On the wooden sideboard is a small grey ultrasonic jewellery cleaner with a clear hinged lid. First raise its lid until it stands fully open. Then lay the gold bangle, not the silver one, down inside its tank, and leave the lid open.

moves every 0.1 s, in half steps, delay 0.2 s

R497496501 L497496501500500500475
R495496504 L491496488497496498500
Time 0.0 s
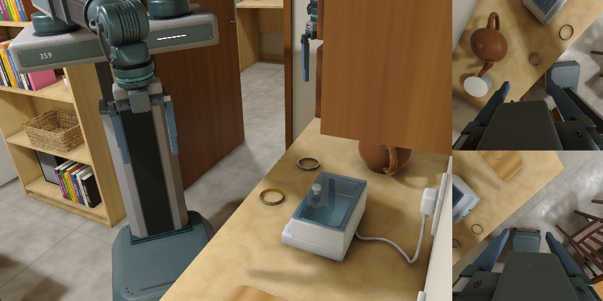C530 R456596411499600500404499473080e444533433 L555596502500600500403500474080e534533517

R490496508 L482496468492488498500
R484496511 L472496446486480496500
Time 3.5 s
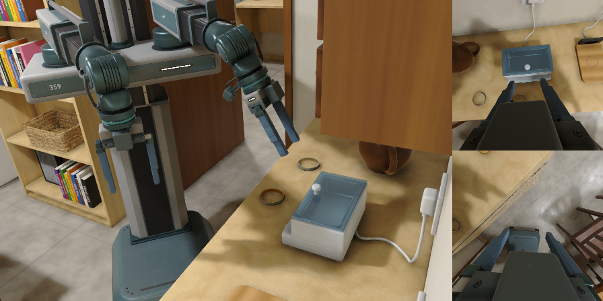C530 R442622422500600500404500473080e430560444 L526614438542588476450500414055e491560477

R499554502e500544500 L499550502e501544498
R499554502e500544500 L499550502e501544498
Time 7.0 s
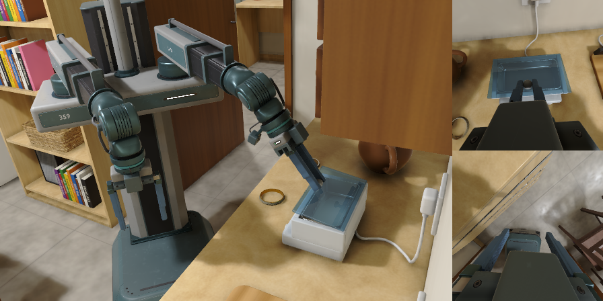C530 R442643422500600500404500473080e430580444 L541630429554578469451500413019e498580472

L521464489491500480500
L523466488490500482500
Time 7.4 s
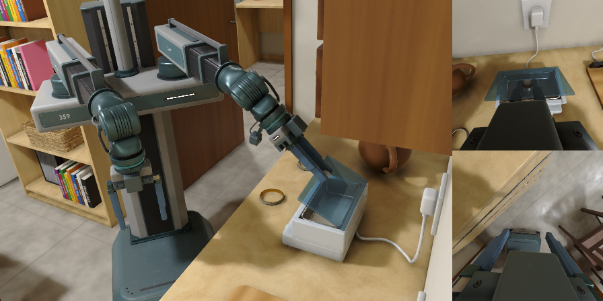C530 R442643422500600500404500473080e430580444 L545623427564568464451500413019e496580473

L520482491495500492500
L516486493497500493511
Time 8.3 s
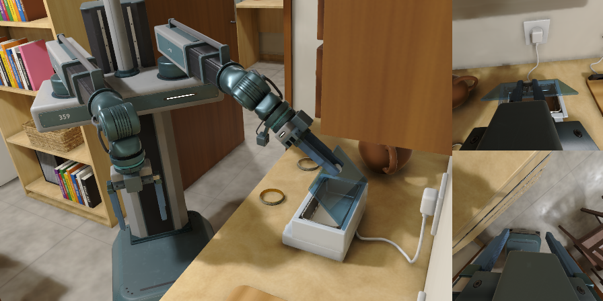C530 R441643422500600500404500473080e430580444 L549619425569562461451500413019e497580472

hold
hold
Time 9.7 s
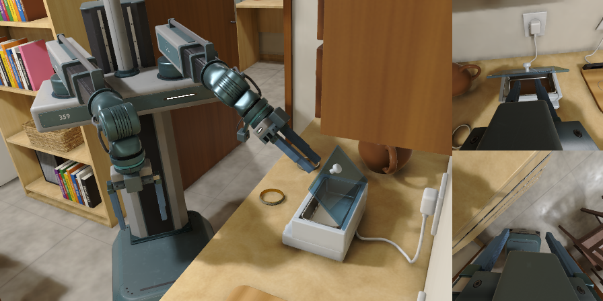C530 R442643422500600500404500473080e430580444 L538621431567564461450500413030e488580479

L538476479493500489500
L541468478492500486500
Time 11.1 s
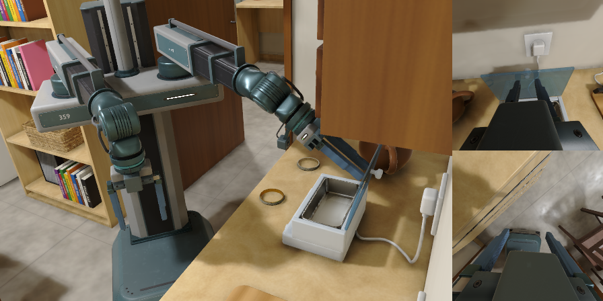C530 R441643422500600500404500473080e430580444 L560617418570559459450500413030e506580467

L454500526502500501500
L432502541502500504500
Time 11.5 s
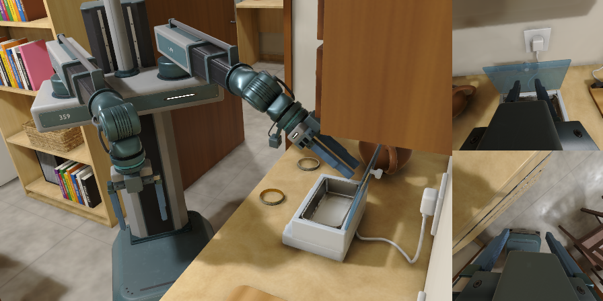C530 R442643422500600500404500473080e430580444 L554618422570559460450500413030e502580469

L419518559507500511540
L424528562509500517540
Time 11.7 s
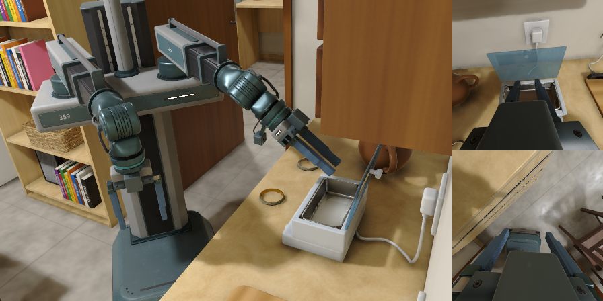C530 R442643422500600500404500473080e430580444 L543620429568562461451500413034e491580477

L430534568509500520531
L437538567513500522500
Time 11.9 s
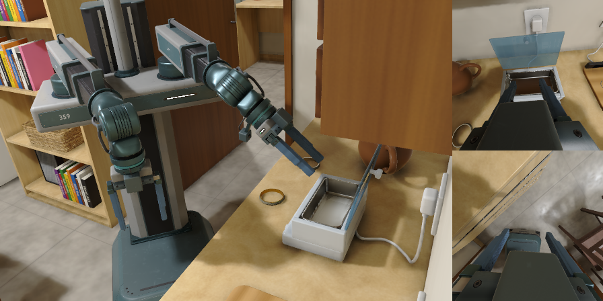C530 R442643422500600500404500473080e430580444 L537622434566565463451500413056e488580480

L440540569515500525500
L443538569514500527500
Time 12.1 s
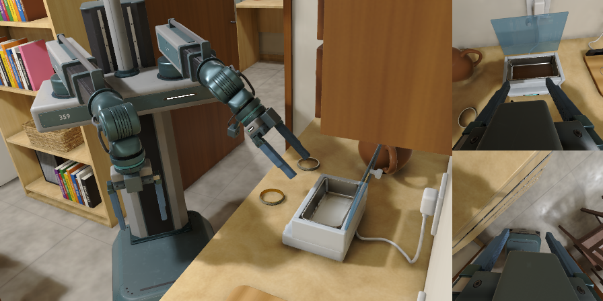C530 R442643422500600500404500473080e430580444 L530626441561571465451500413080e484580485

L447534566513500524500
L456526555511500521500
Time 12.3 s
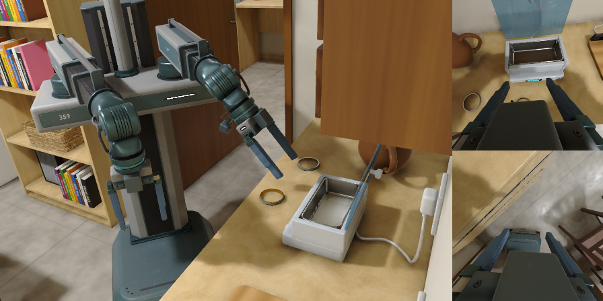C530 R442643422500600500404500473080e430580444 L524630448554579470451500413080e482580490

L469518540508500514500
L485508521505500508500
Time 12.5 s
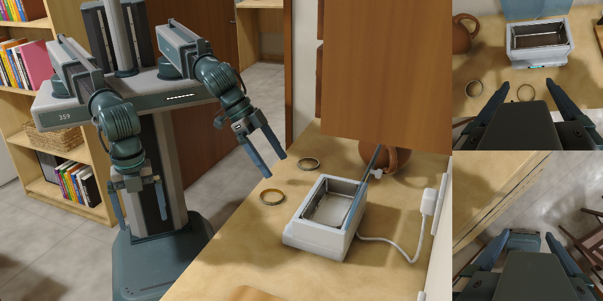C530 R442643422500600500404500473080e430580444 L518634455547584473451500413080e481580495

hold
hold
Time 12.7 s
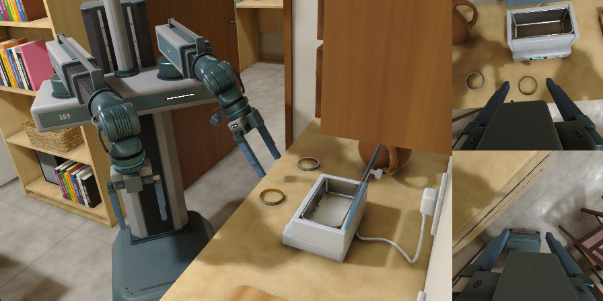C530 R441643422500600500404500473080e430580444 L515635459543587476450500413080e480580498

hold
L499498502
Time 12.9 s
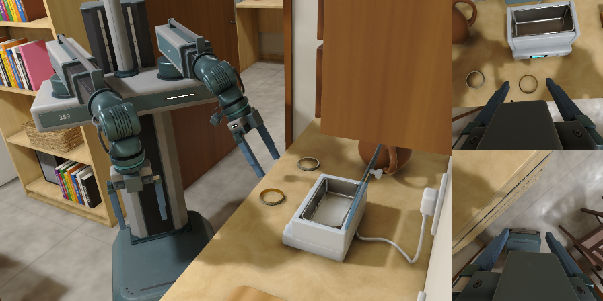C530 R442643422500600500404500473080e430580444 L515635459542587476450500413080e480580498

hold
R499502502 L499502502
R499514502e500518500 L497514501e500518500
R499532502e500532500 L497532501e500532500
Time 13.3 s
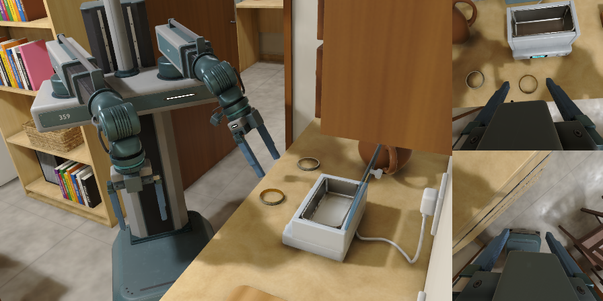C530 R442643422500600500404500473080e430580444 L515635458542587476451500413080e480580497

R499546502e500544500 L499546502e503544499
R499554502e500546500 L499554502e507546497
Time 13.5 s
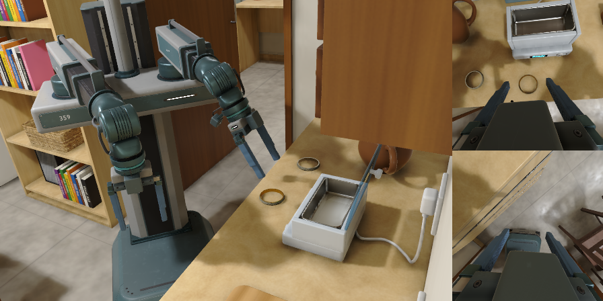C530 R442645422500600500404500473080e430582444 L515637458542587476451500413080e480582497

R499556502e500544500 L499554502e507544497
R499554502e500544500 L499552502e504544498
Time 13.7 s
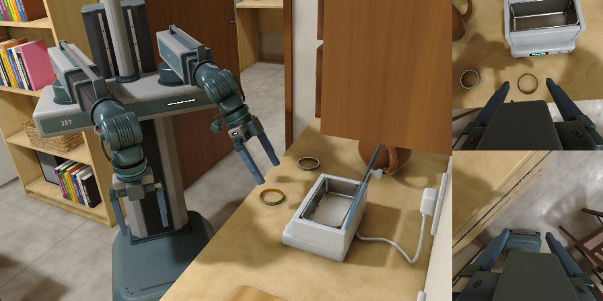C530 R442651422500600500404500473080e430589444 L515643458542588476450500413080e481589497

R499546502e500544500 L499542502e499544502
R499530502e500534500 L499526502e495534504
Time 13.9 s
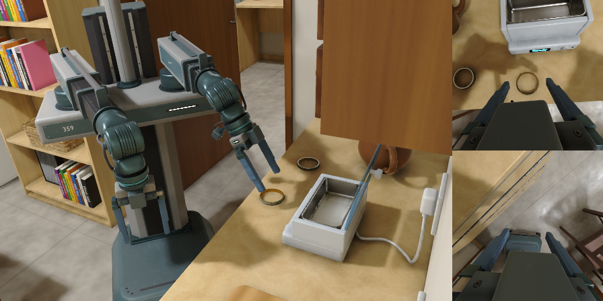C530 R442655422500600500404500473080e430592444 L515647458541588477450500413080e481592497

hold
hold
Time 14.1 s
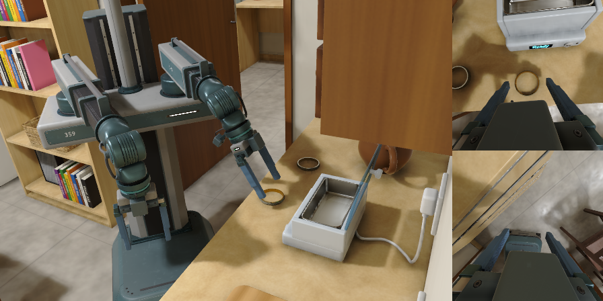C530 R442660422500600500404500473080e430597444 L515652458542588476451500413080e481597497

hold
L499498502
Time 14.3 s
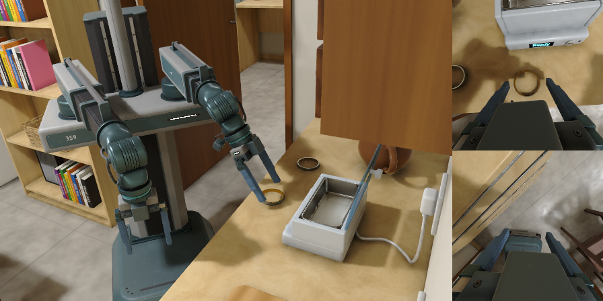C530 R442662422500600500404500473080e430599444 L515654458543587476451500413080e480599498

hold
L501506503503500507500
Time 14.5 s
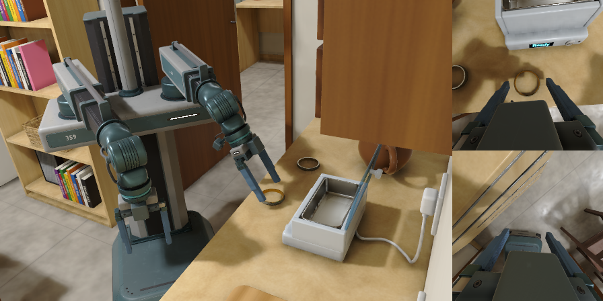C530 R441661422500600500404500473080e430598444 L515653458542587476451500413080e480598497

L502518504509500520500
L503522502513500524500
L504518500511500521500
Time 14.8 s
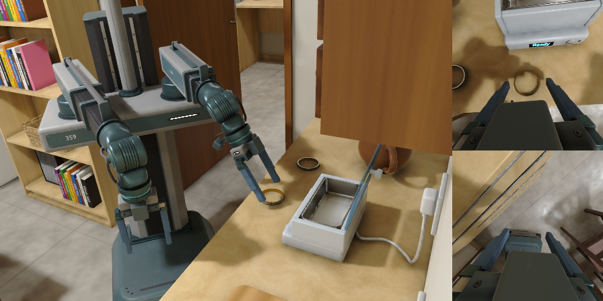C530 R441661422500600500404500473080e430598444 L515655459539589478450500413080e484598496

L502510501508500514500
L499502502503500507500
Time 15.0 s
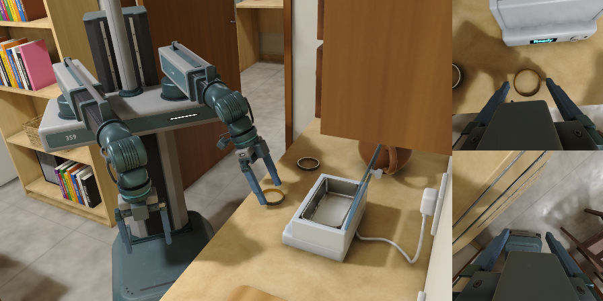C530 R442661422500600500404500473080e430598444 L516657459533593481450500413080e486598494

hold
hold
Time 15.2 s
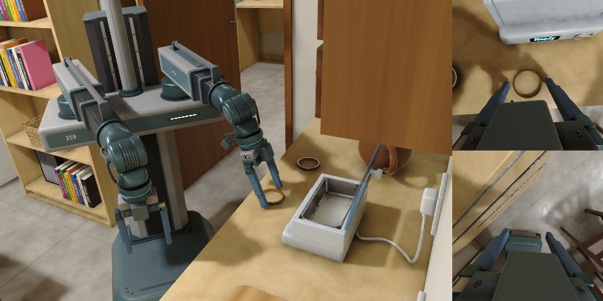C530 R442661422500600500404500473080e430598444 L516658458527595485450500413080e490598492

L499498502500500500477
hold
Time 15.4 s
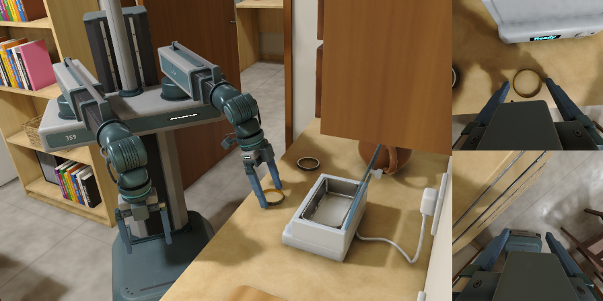C530 R441661422500600500404500473080e430598444 L516658458527595485451500413080e489598492

hold
hold
hold
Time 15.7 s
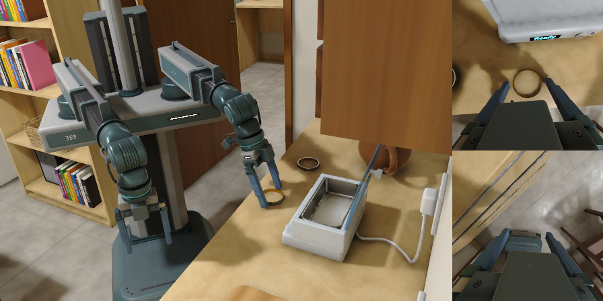C530 R441661422500600500404500473080e430598444 L516658458526595485450500413076e490598491

hold
hold
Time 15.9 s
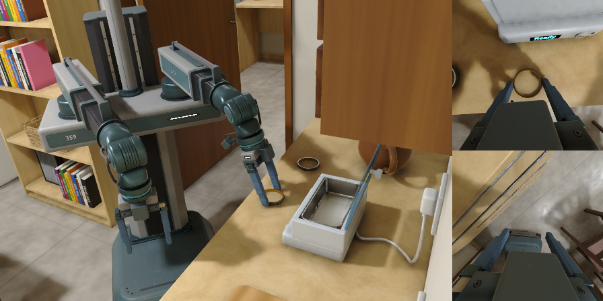C530 R442661422500600500404500473080e430598444 L516658458526595485450500413064e490598491

hold
R499492502 L499492502500500500490
R499480502e500482500 L499480502e500482500
R499464502e500468500 L499464502e499468502
R499454502e500458500 L499452502e499458502
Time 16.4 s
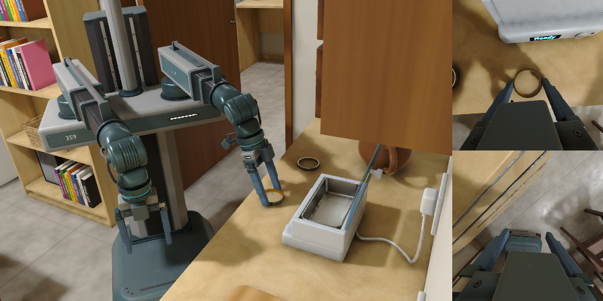C530 R442661422500600500404500473080e430598444 L516658458526595485450500413064e490598491

R499456502e500458500 L499454502e499458502
R499468502e500470500 L499468502e499470502
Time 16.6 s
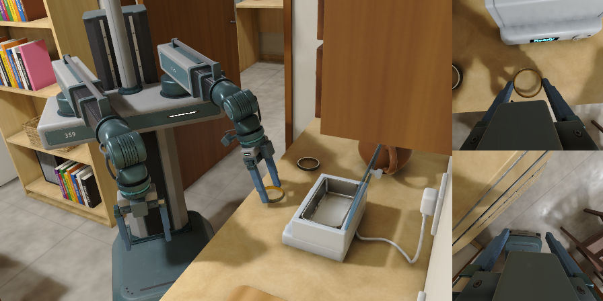C530 R442657422500600500404500473080e430592444 L516654458526595485450500413064e490592491

L499486502
hold
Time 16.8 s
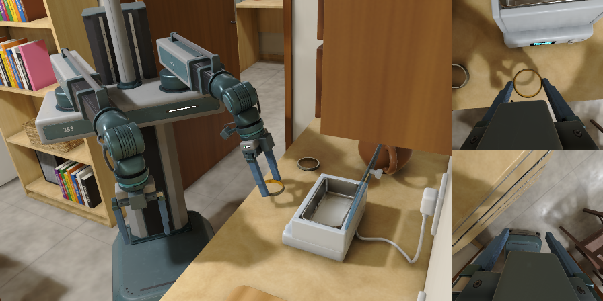C530 R442652422500600500404500473080e430589444 L516649458526595485451500413064e490589491

hold
hold
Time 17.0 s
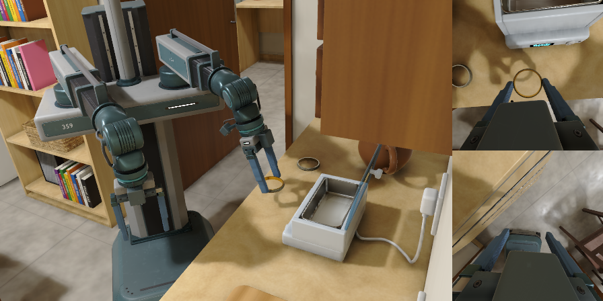C530 R442651422500600500404500473080e430589444 L516648458526595485450500413064e490589491

L500490500495500492500
L503482499490500482500
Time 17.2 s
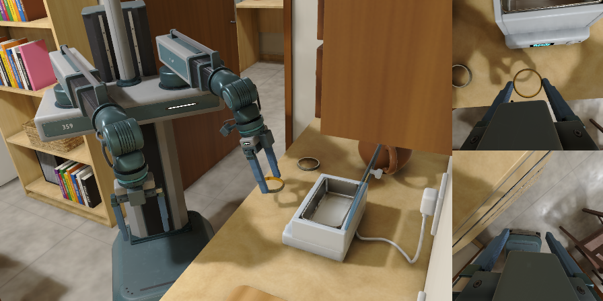C530 R442652422500600500404500473080e430589444 L516649458526595485451500413064e490589491

L503472499487500476500
L505466496484500472500
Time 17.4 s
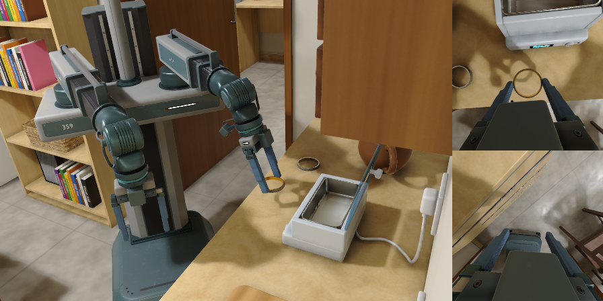C530 R442652422500600500404500473080e430589444 L517648458530594483451500413064e489589492

L507460492483500469500
L510454487482500468500
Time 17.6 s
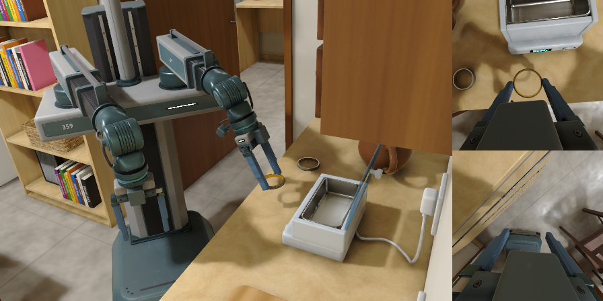C530 R441652422500600500404500473080e430589444 L517644458541588476451500413064e483589496

L517450480482500468500
L527448470483500469500
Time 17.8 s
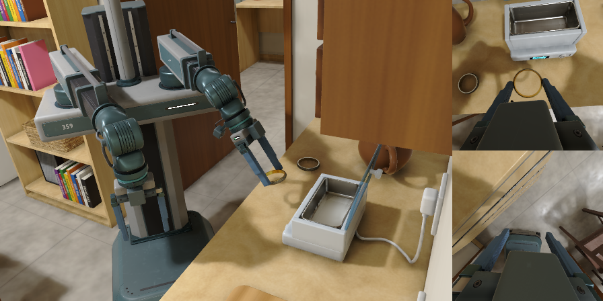C530 R442652422500600500404500473080e430589444 L518640456551581471450500413064e478589499

L544454454487500476500
L557462439488500481500
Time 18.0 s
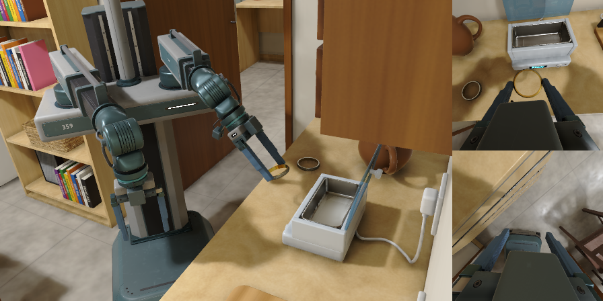C530 R441652422500600500404500473080e430589444 L520636454558575467451500413064e477589499

L566474432491500488500
L568482429495500492500
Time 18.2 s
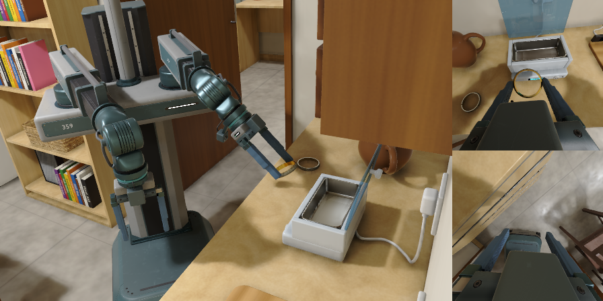C530 R441652422500600500404500473080e430589444 L527631446565567463451500413064e479589494

L568488433499500495500
L562492439
